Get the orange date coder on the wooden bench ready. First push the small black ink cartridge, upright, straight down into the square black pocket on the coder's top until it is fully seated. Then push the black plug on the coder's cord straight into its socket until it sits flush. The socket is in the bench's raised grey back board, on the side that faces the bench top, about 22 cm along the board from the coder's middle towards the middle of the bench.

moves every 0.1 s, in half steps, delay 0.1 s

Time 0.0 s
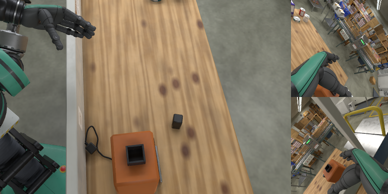C561 R418667279561533572566527430096t515488623i521606624m504606625r487607622l472604602e325710231 L459641370574527438448465423096t515512623i521394624m504394625r487393622l472396602e399666449

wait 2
Li501500500r500511501l500502501
Li502500500m501500500r500542494l502524507
Li502500500m502500500r502563467l506554496
Lr503550448l507561468
Ll505538455
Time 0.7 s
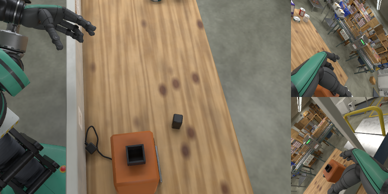C561 R418667279561533571566527430096t515488623i521606624m504606625r487607622l472604602e325710231 L459641370574527438448465423096t515512623i523395624m505394625r488438613l474424609e399666449

Ll501511465
Ll500500486
Lr500500498l501500496
Lr500499496l501499497
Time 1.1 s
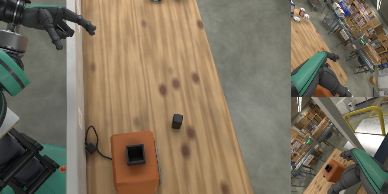C561 R418667279561533572566527430096t515488623i521606624m504606625r487607622l472604602e325710231 L459641370574527438448465423096t515512623i523394624m506394625r490460571l478462564e399666449

L504500504496498502500r500500498l501500498
L512504508488498506500r500500498l500500499
L519506515482496511500r500500498l500499499e504510506
L529510519475492515500l500499499e502510506
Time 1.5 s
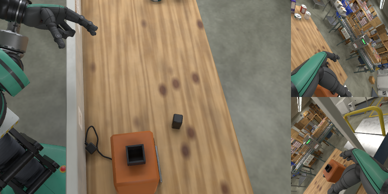C561 R418667279561533572567527430096t515488623i521606624m504606625r487607622l472604602e325710231 L460642371573525437449459424096t515512623i523394624m506394625r490460567l479462560e399667450

L535514525467490519500e504514508
L543516530459488520500e508520512
L549522534453486526500e512524512
L554530538447482530500e513528513
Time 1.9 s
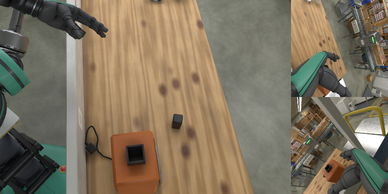C561 R418667279561533572567527430096t515488623i521606624m504606625r487607622l472604602e325710231 L469645377575520437463433435096t515512623i523394624m506394625r490460566l479461560e400670451

L560538542443478534500e515530513
L566546545438476540500e517534513
L568554543434472543500e520534511
L570564541432468547500e522538509
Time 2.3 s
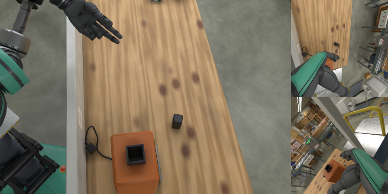C561 R419667279561533572567527430096t515488623i521606624m504606625r487607622l472604602e325710231 L483654387581514443494405469096t515512623i523394624m506394625r490460566l479461560e404677454

L572574539430464553500e524540507
L573586537428462557500e526542505
R500498500 L571594531429458561500e530544503
L567602523431456565500e534544499
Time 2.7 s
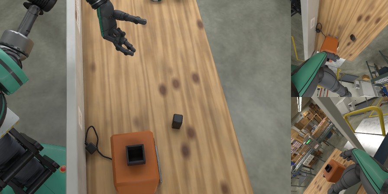C561 R419667279561533572567527430096t515488623i521606624m504606625r487607622l472604602e325710231 L499671395588521457534409525096t515512623i523394624m506394625r490460566l479461560e409686456

L563608515433454571500e530544497
L560614506435452575500e530540493
L554618498439452578500e534542489
L548618492445450578500e535542487
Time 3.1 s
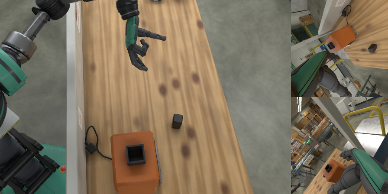C561 R418667279561533571567527430096t515488623i521606624m504606625r487607622l472604602e325710231 L512697398581551470553461575096t515512623i523394624m506394625r490460566l479461560e416695455

L545618486449450580500e537538483
L539616482453450582500e535534481
L535612477459452580500e535530477
L533604477463452579500e535524477
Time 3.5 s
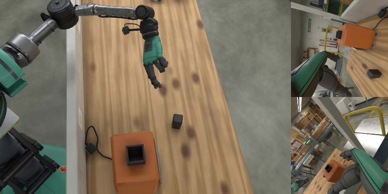C561 R419667279561533571566527430096t515488623i521606624m504606625r487607622l472604602e325710231 L520724395551581470525519595096t515512623i523394624m506394625r490460566l479461560e424703451

L531598477469452577500e533522473
L529590479473452573500
L527582483477452569500
L528572489479452563500e527516475
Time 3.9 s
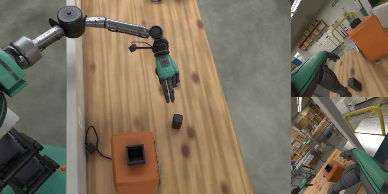C561 R419667279561533571566527430096t515488623i521606624m504606625r487607622l472604602e325710231 L525745390513591462473540587096t515512623i523394624m506394625r490460566l479461560e432709445

L530564493484454557500e525510475
Re498500498 L530552497486454551500e523496473
L530544501488456548500e523494477
L532536509490458542500e517494479
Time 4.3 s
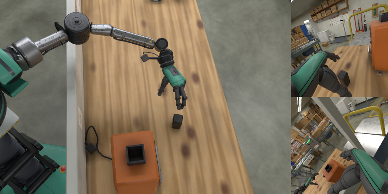C561 R419667279561533571566527430096t515488623i521606624m504606625r487607622l472604602e325710231 L531757388490586450430529565096t515512623i523394624m506394625r490460566l479461560e438711439

L531532513493462536500e519498477
L531522513495464530500e515496481
L529516515495466526500e513494483
L525510517495470520500e511492486
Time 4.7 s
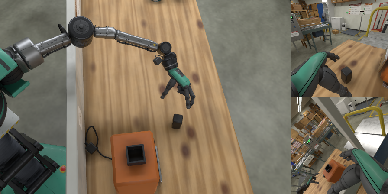C561 R419667279561533572567527430096t515488623i521606624m504606625r487607622l472604602e326710231 L537763390484580442409512541096t515512623i523394624m506394625r490460566l479461560e442710434

L523504515497474516500
L519502513498480512500
L518500511498484508500
L514500511498488506500
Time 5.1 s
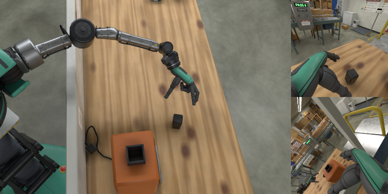C561 R418667279561533572567527430096t515488623i521606624m504606625r487607622l472604602e326710231 L542764393486576437403502524096t515512623i523394624m506394625r490460566l479461560e444709431

L508500506500492504500
L502500502500496502500
L500498500
hold
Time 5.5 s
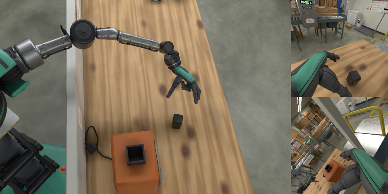C561 R419667279561533572567527430096t515488623i521606624m504606625r487607622l472604602e326710231 L544764394488575435402500519096t515512623i523394624m506394625r490460566l479461560e445709430

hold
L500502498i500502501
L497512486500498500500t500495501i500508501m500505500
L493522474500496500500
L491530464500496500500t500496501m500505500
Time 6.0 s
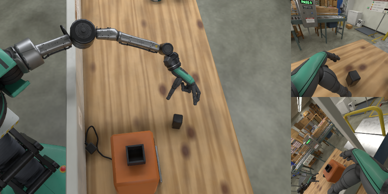C561 R419667279561533572567527430096t515488623i521606624m504606625r487607622l472604602e326710231 L543765392488575435402500518096t515509624i523400626m506397625r490460566l479461560e444709430

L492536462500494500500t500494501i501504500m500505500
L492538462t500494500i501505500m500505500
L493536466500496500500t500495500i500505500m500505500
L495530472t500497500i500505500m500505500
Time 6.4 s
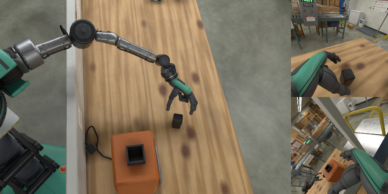C561 R419667279561533572567527430096t515488623i521606624m504606625r487607622l472604602e326710231 L542773384490575435401500515082t515502625i524407625m506403625r490460566l479461560e444710431

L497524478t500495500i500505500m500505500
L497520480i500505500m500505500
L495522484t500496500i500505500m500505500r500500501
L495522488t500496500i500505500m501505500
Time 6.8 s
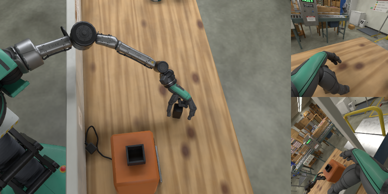C561 R418667279561533572567527430096t515488623i521606624m504606625r487607622l472604602e326710231 L542776380493576435401501513071t515497625i524413625m506409625r490460565l479461559e445711430

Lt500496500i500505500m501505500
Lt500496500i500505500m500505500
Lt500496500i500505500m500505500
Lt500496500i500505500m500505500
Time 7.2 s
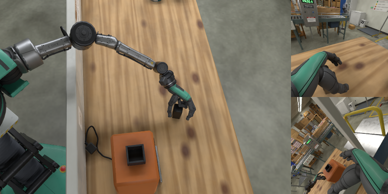C561 R418667279561533572567527430096t515488623i521606624m504606625r487607622l472604602e326710231 L542776380493577436401502513060t515493625i524419625m506415625r490460564l479461559e445711430

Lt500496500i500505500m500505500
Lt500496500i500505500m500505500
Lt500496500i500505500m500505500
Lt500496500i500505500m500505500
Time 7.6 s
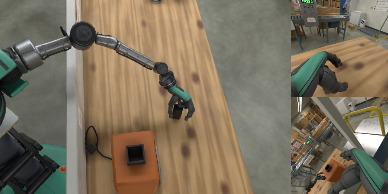C561 R418667279562533571567527430096t515488623i521606624m504606625r487607622l472604602e326710231 L542776379493577436401502513051t515489625i524424625m506421625r490460564l479461559e445711429

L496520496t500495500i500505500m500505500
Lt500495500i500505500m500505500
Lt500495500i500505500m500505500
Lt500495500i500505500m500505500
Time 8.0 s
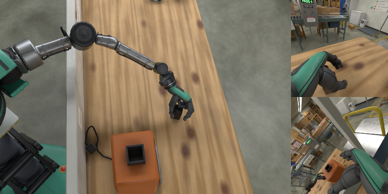C561 R418667279561533572567527430096t515488623i521606624m504606625r487607622l472604602e326710231 L542776379493577436401502513039t515483625i524431625m506427625r490460564l479461559e445711429

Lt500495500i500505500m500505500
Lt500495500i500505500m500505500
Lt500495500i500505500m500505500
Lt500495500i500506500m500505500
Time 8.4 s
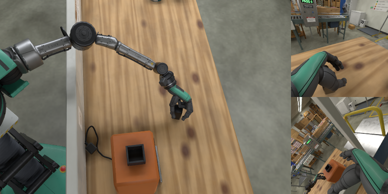C561 R418667279561533572567527430096t515488623i521606624m504606625r487607622l472604602e326710231 L542776379493577436401502513025t515477625i524438626m506434625r490460564l479461559e445711429

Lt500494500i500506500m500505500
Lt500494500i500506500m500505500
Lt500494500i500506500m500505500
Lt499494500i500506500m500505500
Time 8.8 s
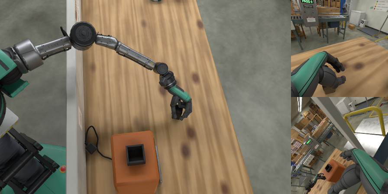C561 R418667279561533572567527430096t515488623i521606624m504606625r487607622l472604602e326710231 L542776379493577436401502513012t516470625i524445626m506441625r490460564l479461559e445711429

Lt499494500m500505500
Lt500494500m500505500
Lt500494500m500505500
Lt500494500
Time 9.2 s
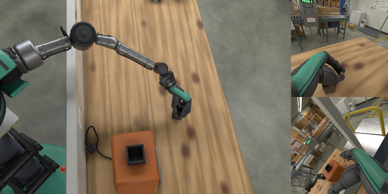C561 R418667279561533572567527430096t515488623i521606624m504606625r487607622l472604602e326710231 L542776379493577436401502513000t515463625i524450626m506447626r490460564l479461559e445711429

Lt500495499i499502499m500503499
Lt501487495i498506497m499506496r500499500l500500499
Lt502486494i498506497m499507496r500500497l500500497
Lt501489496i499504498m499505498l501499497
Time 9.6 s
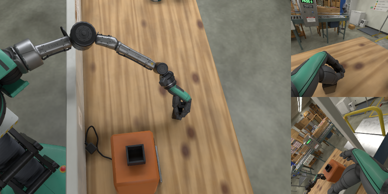C561 R418667279561533572567527430096t515488623i521606624m504606625r487607622l472604602e326710231 L542777379493577436401502513000t515458624i523451625m506450625r490460563l479461558e445711429

L494520498t501498499i500501500m500502500r500500497
L494510500t500502501i500497501m501497501r500499500l501500499
L494492502t500519503i502480503m501479503r500500502l501500502
L498476504t500538502i502463502m501463502r500500504l501501502
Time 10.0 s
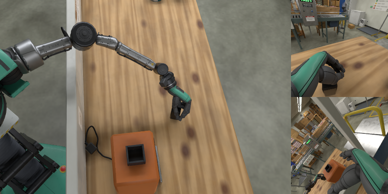C561 R418667279561533572567527430096t515488623i521606624m504606625r487607622l472604602e326710231 L541777378492576436401501514000t515459624i524448626m506448626r490460560l479460555e445711429

L500464508t500541500i501463500m500463500r500501503l500501502
L499466514498502500500t500528497i498472497m499473497r500500502l500500502
L501472522500504500500r500500502
L505482528t500504499r500500502
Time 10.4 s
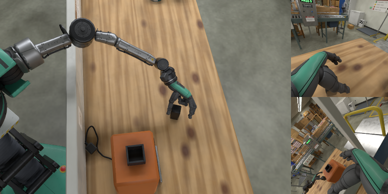C561 R418667279561533572567527430096t515488623i521606624m504606625r487607622l472604602e326710231 L541771381491576435401500515080t515501625i525406626m506406626r490460564l479461558e444709432

L507490530500504500500r500500502l500500501
L505494532
L505496530
L505494530500502500500
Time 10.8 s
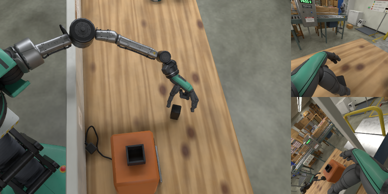C561 R419667279561533572567527430096t515488623i521606624m504606625r487607622l472604602e326710231 L542769387489576435401500517085t515503625i524403625m506403625r490460566l479461559e444709432

L505494530500504500500
L505496530500504500500
L505498530
L505496530500502500500
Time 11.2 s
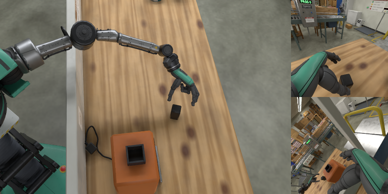C561 R418667279561533572567527430096t515488623i521606624m504606625r487607622l472604602e326710231 L543767394488576436402500519085t515503625i524403625m506403625r490460566l479461560e445710430

L505496530500504500500
L503496522
hold
hold
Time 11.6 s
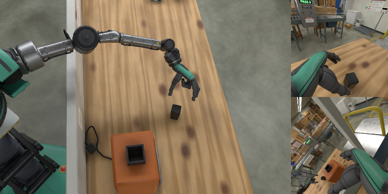C561 R419667279561533572567527430096t515488623i521606624m504606625r487607622l472604602e326710231 L544767399486575436402500521085t515503625i524403625m506403625r490460566l479461560e447712426

hold
L500500500
L500502498t500499500i500503500m500503500
L492514490t500496500i500505500m500505500
L485526479i500505500m500505500
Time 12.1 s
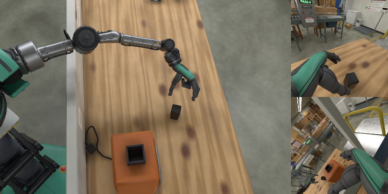C561 R419667279561533572567527430096t515488623i521606624m504606625r487607622l472604602e326710231 L544767399486575436402500521083t515502625i524405625m506405625r490460566l479461560e447712426

L483534473t500497500i500505500m500505500
L485536471t500497500i500505500m500505500
L489532474t500497500i500505500m500505500
L493528476t500497500i500505500m500505500
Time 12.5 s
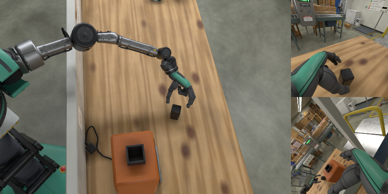C561 R418667279561533572567527430096t515488623i521606624m504606625r487607622l472604602e326710231 L541775393486575436402500521071t515498625i524411625m506411625r490460566l479461560e445713430

L495524482t500497500i500505500m500505500
L497516486t500497500i500505500m500505500
L498508492t500497500i500505500m500505500
Lt500497500i500505500m500505500
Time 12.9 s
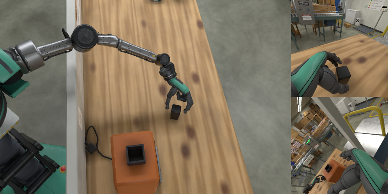C561 R419667279561533572567527430096t515488623i521606624m504606625r487607622l472604602e326710231 L540779389486575436402500521062t515494625i524418625m506418625r490460566l479461560e445714429

Lt500497500i500505500m500505500
Lt500497500i500505500m500505500
Lt500496500i500505500m501505500
Lt500496500i500505500m501505500
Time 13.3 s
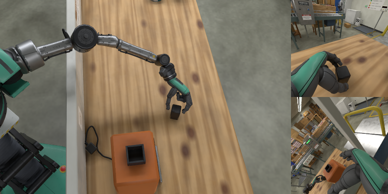C561 R419667279561533572567527430096t515488623i521606624m504606625r487607622l472604602e326710231 L540779389486575436402500521053t515491625i524423625m506423625r490460566l479461560e445714429

Lt500496500i500505500m500505500
Lt500496500i500505500m500505500
Lt500495500i500505500m500505500
Lt500494500i500505500m500505500
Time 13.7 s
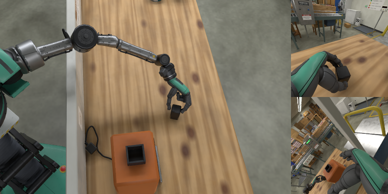C561 R419667279561533572567527430096t515488623i521606624m504606625r487607622l472604602e326710231 L540779389486575436402500521041t515486625i524430625m506430625r490460566l479461560e445714429

Lt500494500i500505500m500505500
Lt500492499i500503499m500503499
Lt501477495i499510497m499509496r500499498l500500498
Lt503463488i498516494m499515492r500500497
L500496500t504460486i497519493m499518492l501500497
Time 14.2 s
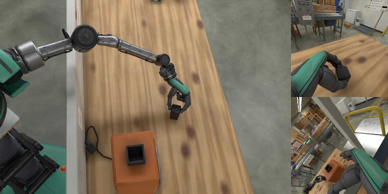C561 R419667279561533572567527430096t515488623i521606624m504606625r487607622l472604602e326710231 L540779389486575436402500521035t515482625i524433625m506432625r490460565l479461559e445714429

L498478500t504459486i497521493m499520492r500500497
L498458500498500500500t504460486r500500497l501499497
L496440502490494498500r500500497
L494432504482490493500r500500497l500500498
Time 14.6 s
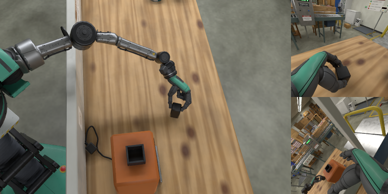C561 R419667279561533572567527430096t515488623i521606624m504606625r487607622l472604602e326710231 L540773389487575435402500520034t515482625i524433625m506433625r491460561l479460555e444712431

L494436508476486491500r500500497l500500498
L494446508472482491500
L492450506470480491500
L490452504470478491500r499499499l500499498
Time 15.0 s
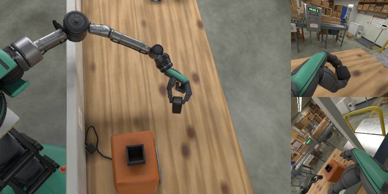C561 R419667279561533572567527430096t515488623i521606624m504606625r487607622l472604602e326710231 L539760390500562422401510507034t515482625i524433625m506433625r491460558l479460553e436711441

L488452502470478493500
L486450499470476493500
L484450495474474495500r500499499l500499499
L482450493474474497500
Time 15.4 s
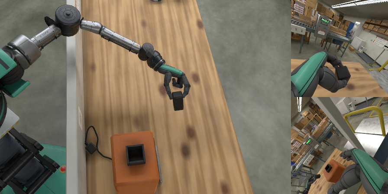C561 R419667279561533572567527430096t515488623i521606624m504606625r487607622l472604602e326710231 L537749390519544412402515487033t515482625i524433625m506433625r490459557l478459551e427712449

L480448489476474499500
L477444483476472501500r500498499
L471438475478472505500
L465432467480472509500e475504513
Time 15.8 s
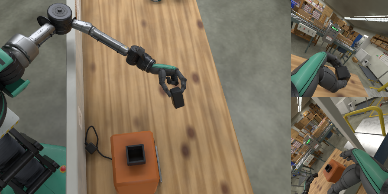C561 R419667279561533572567527430096t515488623i521606624m504606625r487607622l472604602e326710231 L534737387538528412407511464033t515482625i524433625m506433625r490458556l478458551e418715455

L460428456485476513500e486484509
L454426444489482516500
L451432436499492518500
L449440430507502518500
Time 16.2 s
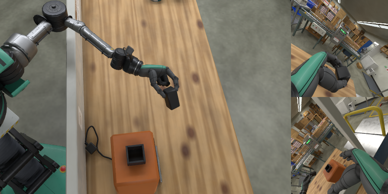C561 R419667279561533572567527430096t515488623i521606624m504606625r487607622l472604602e326710231 L527723379549523416414499450033t515482625i524433625m506433625r490457556l478458551e414714457

L447448426515510519500
L447454424521516515500
L451462428525522513500
L455468432528524509500
